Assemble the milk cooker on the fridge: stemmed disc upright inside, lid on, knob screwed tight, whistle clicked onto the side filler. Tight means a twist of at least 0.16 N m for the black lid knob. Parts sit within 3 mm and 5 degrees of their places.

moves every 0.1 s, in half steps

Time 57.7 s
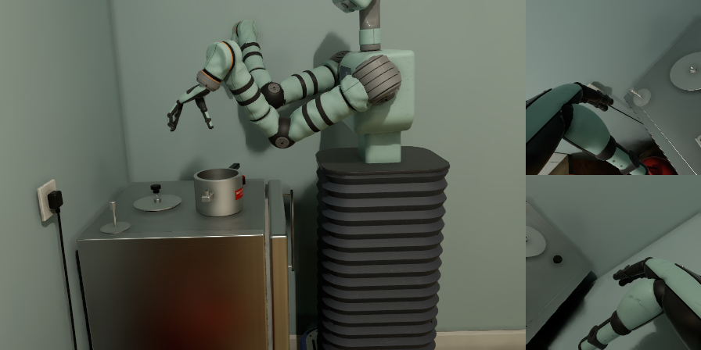C516 R461533679500600500400500500080t513490603i518589604m503590605e508542639 L453551557500600500600500500081t513510603i518411604m503410605e515562581

R503496500 L503496500
Le498506487
Le497514472
Le497516465
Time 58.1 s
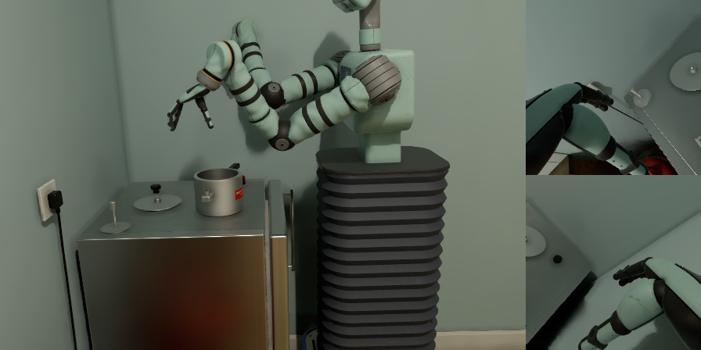C516 R461533680500600500400500500080t513490603i518589604m503590605e508541639 L453551557500600500600500500081t513510603i518411604m503410605e515563579

Le497516468
hold
R503498500
hold
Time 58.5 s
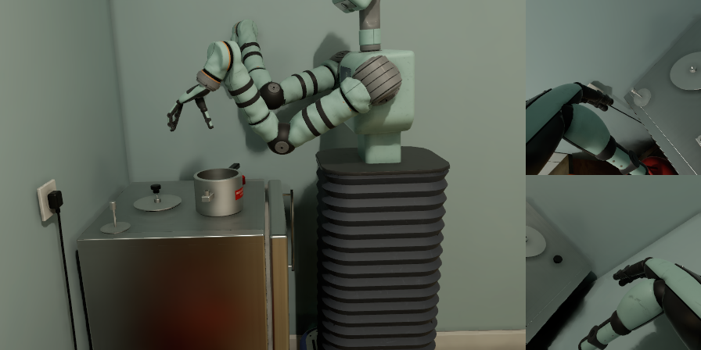C516 R461533679500600500400500500080t513490603i518589604m503590605e508541639 L453551557500600500600500500081t513510603i518411604m503410605e514565575

hold
hold
B500501501
B500503507
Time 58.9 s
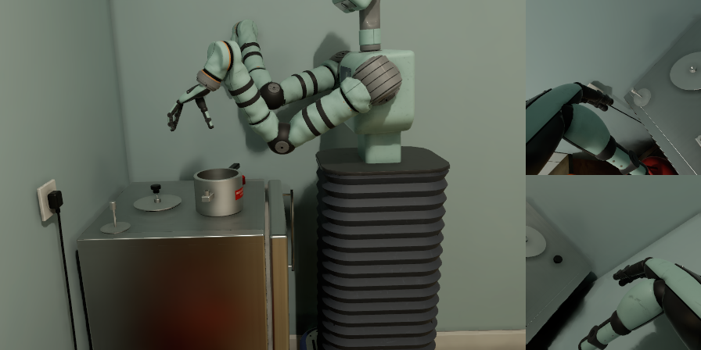C516 R461533679500600500400500500080t513490603i518589604m503590605e508542638 L453551556500600500600500500081t513510603i518411604m503410605e514565575

B500506517
B500511527
B500515536
B500518544
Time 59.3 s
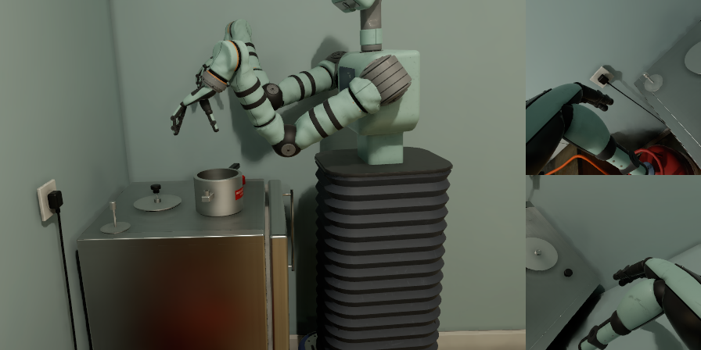C516 R456534662500600500400500490080t513490603i518589604m503590605e507542628 L459551539500600500600500510081t513510603i518411604m503410605e518565565

B500522552
B500525560
B500526566
B499528570
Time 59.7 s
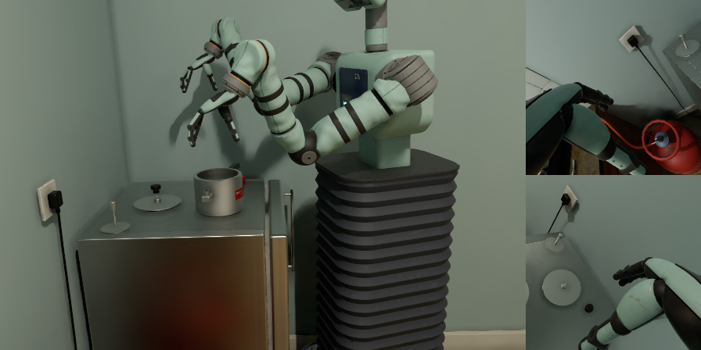C516 R449534625500600500404500471080t513490603i518589604m503590605e505541603 L476551505500600500596500529081t513510603i518411604m503410605e528565543

B499531574
B499532577
B499532578
L504498499 B499532578
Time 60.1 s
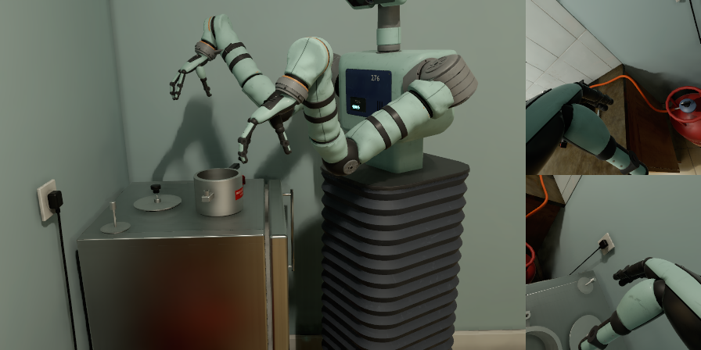C516 R452533578500600500414500449080t513490603i518589604m503590605e511541570 L506551467500600500586500551081t513510603i518411604m503410605e547565518

B499532577
B499530575
B499529571
B499527565
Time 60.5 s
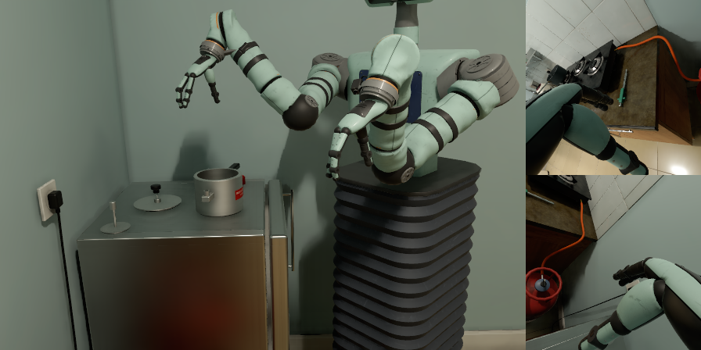C516 R464533535500600500427500431080t513490603i518589604m503590605e524541541 L542552440500600500573500569081t513510603i518411604m503410605e571565498

B500524560
B500521553
B500519545
B500515536
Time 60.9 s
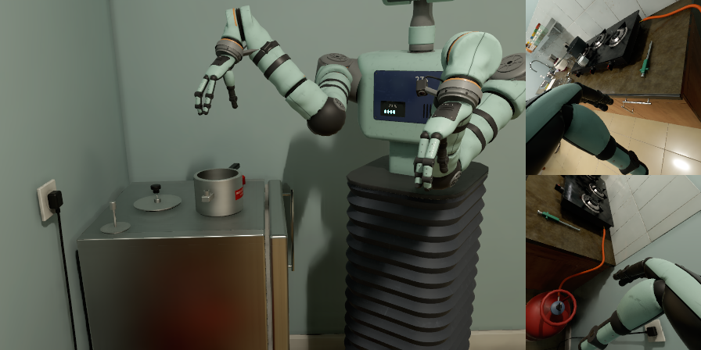C516 R478533508500600500439500421080t513490603i518589604m503590605e537541522 L570552426500600500561500579081t513510603i518411604m503410605e591565487

B500511527
B500507518
B500503508
hold
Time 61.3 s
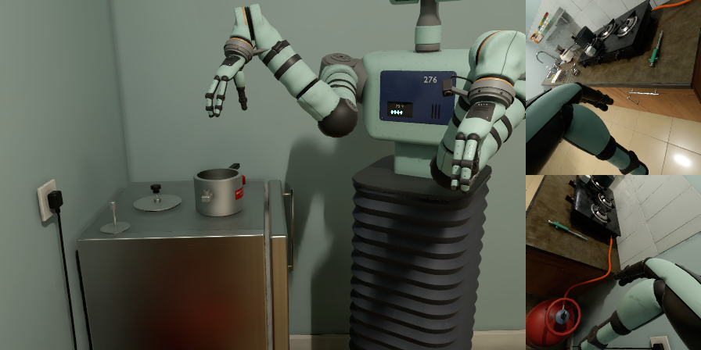C516 R483533500500600500443500418080t513490603i518589604m503590605e543541516 L579551423500600500557500582081t513510603i518411604m503410605e599565484

hold
hold
hold
hold
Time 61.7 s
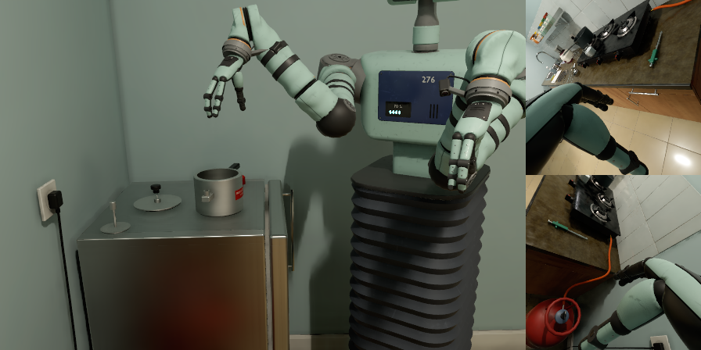C516 R483533501500600500443500418080t513490603i518589604m503590605e543542516 L578551423500600500557500582081t513510603i518411604m503410605e598565484

hold
hold
Ri501500500m501500500
Ri502500500
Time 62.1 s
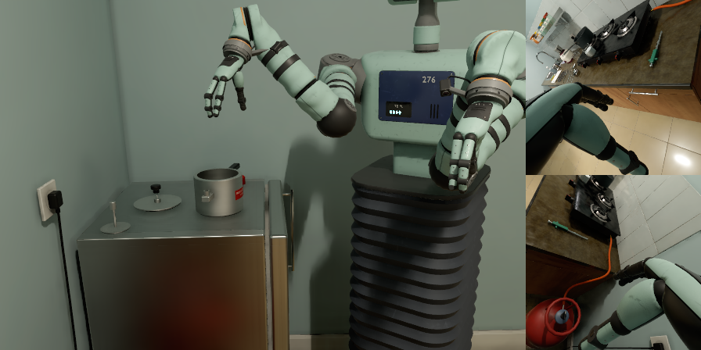C516 R483533501500600500443500418080t513490603i518589604m504590605e543542516 L578551423500600500557500582081t513510603i518411604m503410605e598565484

Rm502500500
hold
hold
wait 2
R491502509500502500500t500504501i500493501m500496500
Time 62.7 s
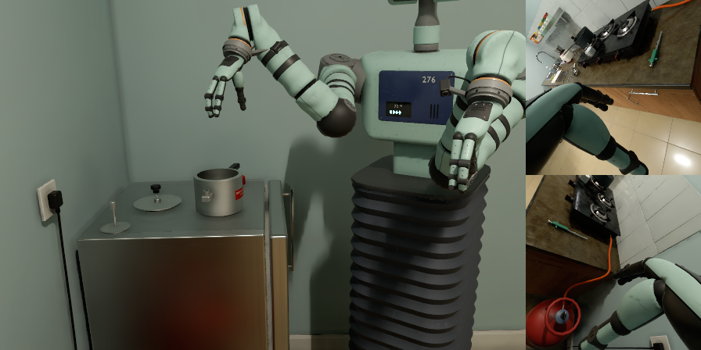C516 R482534501500600500442500418080t513490603i520589604m506589605e543542516 L578551423500600500557500582081t513510603i518411604m503410605e598565484

R479510518500504500500t500509501i500487501m500490500
R460522529500508500500t500512501i500486501m500488500e457532519
R442534539500512500500t500513500i500489500m500488500e438548530
R428542550500514500500t500511500i500489500m500488500e427556543
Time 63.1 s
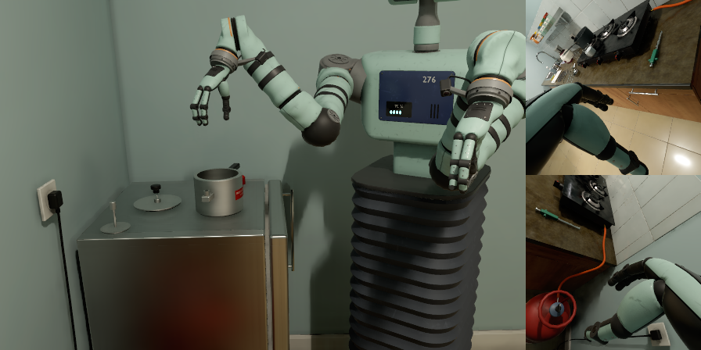C516 R472540508500600501437501423057t513504605i520572606m505576605e534547519 L578552423500600500557500582081t513510603i518411604m503410605e598565484

R421546555498516501500t500511500i500489500m500488500e422560556
R422546556498516501500t500513500i500490500m500488500e427558563
R422548556500518500500i500495500m500495500
R422548556500518500500t500503500i500496500m500495500
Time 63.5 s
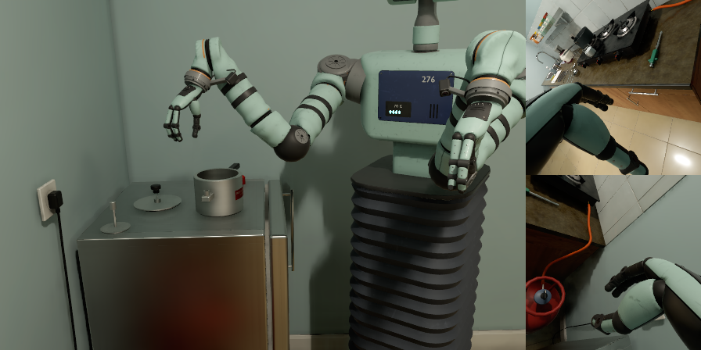C516 R456550518501600501428501430034t513516605i520562606m505564605e518559532 L578551423500600500557500582081t513510603i518411604m503410605e599565484

R423548554498516501500t500503500m500496500
R423548554498516501500t500504499i500496499m500496499
R423548554500516503500t500501500i500500499m500498500
R423550554500516503500t500501500i500501500
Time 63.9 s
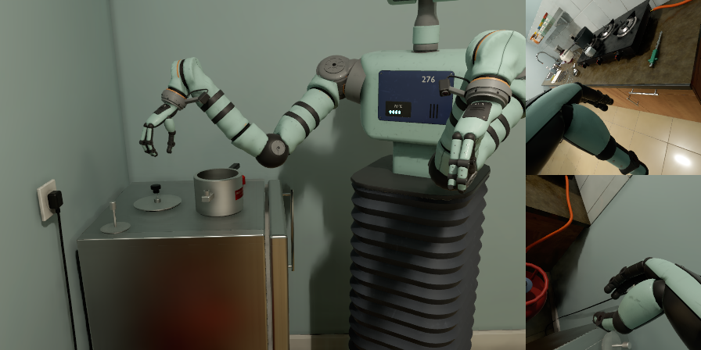C516 R435563531501600501419501441028t513519604i520559605m505560605e506567549 L578551423500600500557500582081t513510603i518411604m503410605e599565484

R424550555498516501500
R424550555500516503500
R424550552498516504500
R425550550498518504500
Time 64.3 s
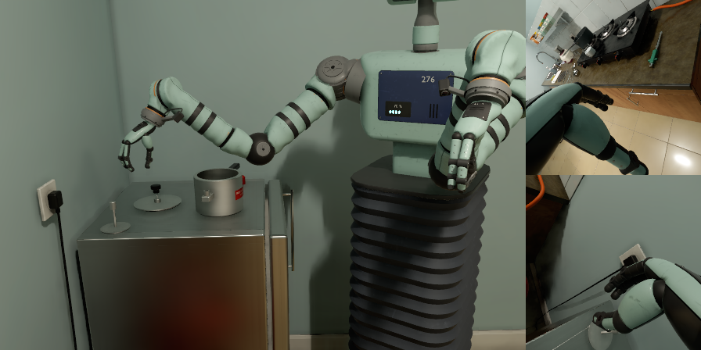C516 R417575543501600500412501452028t513519605i520560605m505560605e498569565 L578551424500600500557500582081t513510603i518411604m503410605e599565484

R425552550500518503500
R426554551500516503500
R428554550500514503500
R436554544500514503500
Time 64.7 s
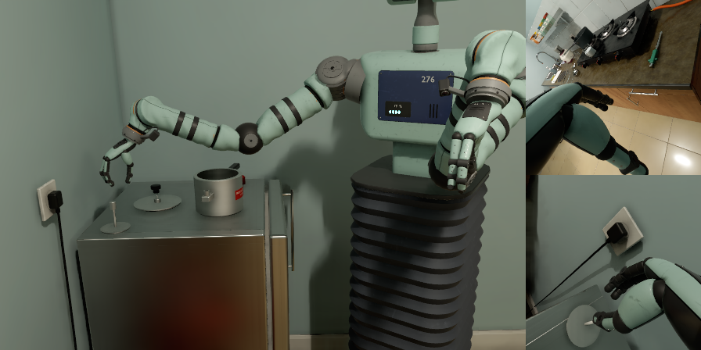C516 R400588554502600500407502462028t513519605i520560605m505560605e490564576 L578551424500600500557500582081t513510603i518411604m503410605e599565484

R447550536500512503500
R466538522501508504500
R485522511
R497508502500502503500
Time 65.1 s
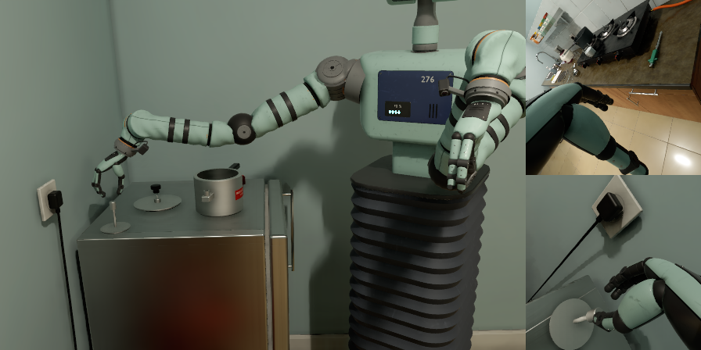C516 R393596559501600500405501467028t513519605i520560605m505560605e486558581 L578551424500600500557500582081t513510603i518411604m503410605e599565484

R503500500
R504496499
hold
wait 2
R504494499
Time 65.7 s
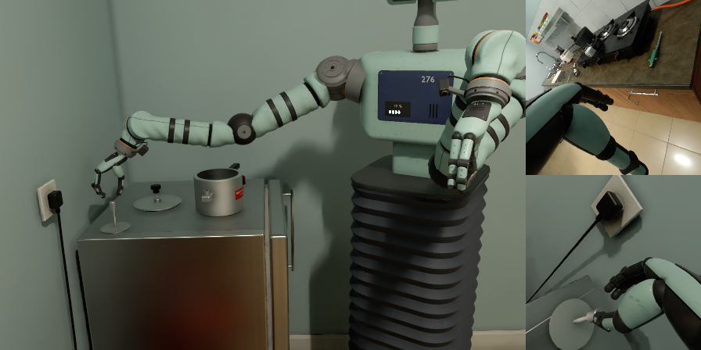C516 R393597559500600500405500468028t513519605i520560605m505560605e486558581 L578551424500600500557500582081t513510603i518411604m503410605e599565484

R507490500
R509490499
hold
hold
R503496500
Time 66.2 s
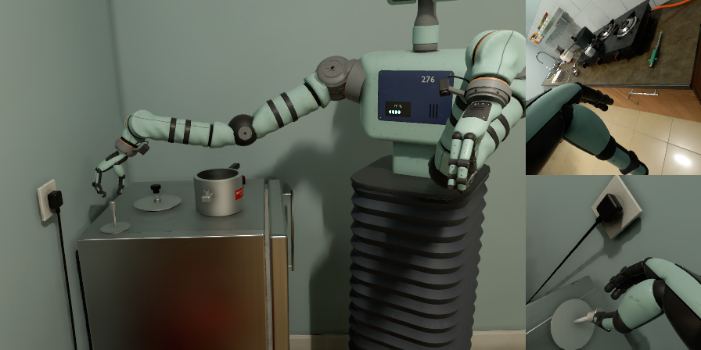C516 R393596558500600500405500468028t513519605i520560605m505560605e487559580 L578551424500600500557500582081t513510603i518411604m503410605e599565484

hold
R502504503
R503514508t500502500i500497500m500497500
R501522512t500505500i500495500m500495500
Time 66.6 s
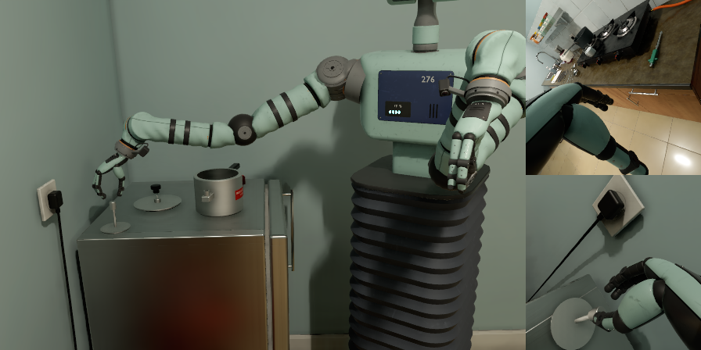C516 R393598559500600500405500468027t513519605i520560605m505559605e486559581 L578551423500600500557500582081t513510603i518411604m503410605e599565484

R499528513i500495500m500495500
R501528509t500505500i500494500m500495500
R504520505t500504500i500494500m500495500
R504508502t500504500i500494500m500495500
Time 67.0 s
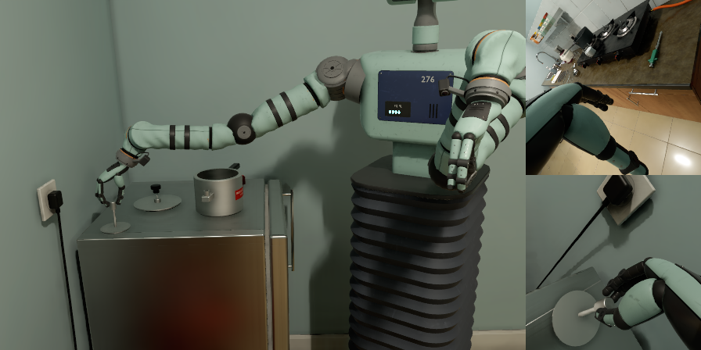C516 R392605561500600500405500468015t513525605i520553606m505553606e486558582 L578551424500600500557500582081t513510603i518411604m503410605e599565484

R504500502t500504500i500494500
Rt500499500i500494500m500500499
Rt500505499i500497499m500497499
Rt500510497i499496498m500495498
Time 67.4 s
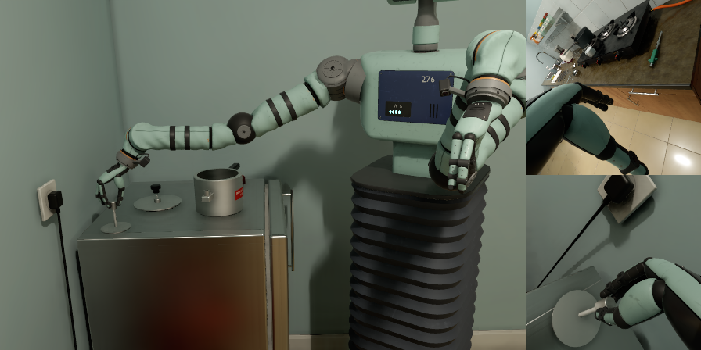C516 R392605561500600500405500468012t513525605i520548606m505551605e486558582 L578551423500600500557500582081t513510603i518411604m503410605e599565484

Rt501512497m500494498
Rt501512497i499496498
Rm499494498
hold
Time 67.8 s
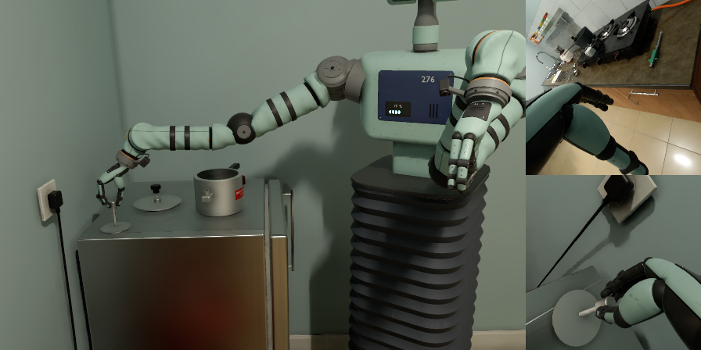C516 R392605561500600500405500468010t513527605i520549605m506551605e486558582 L578551424500600500557500582081t513510603i518411604m503410605e599565484

R504494499
R507482503
R512468503500504500500
R531448512500512500500
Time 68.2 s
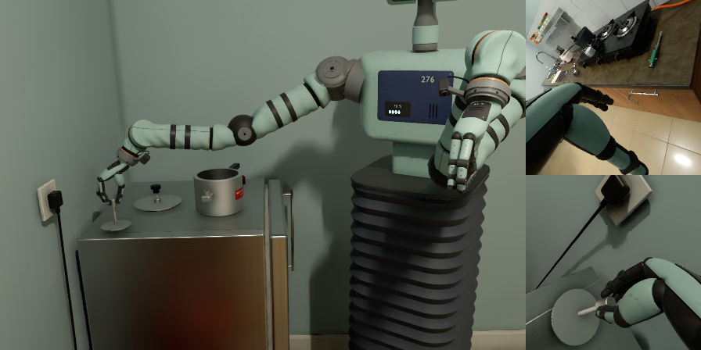C516 R393602561500600500405500469010t513527605i520549605m505551606e487560582 L578551424500600500557500582081t513510603i518411604m503410605e599565484

R554428523500520500500
R573424536500526500500t500512496i499494498m500492497
R585428542500532500500t501513495
R592436545502536499500t501514495i498493498m500491496
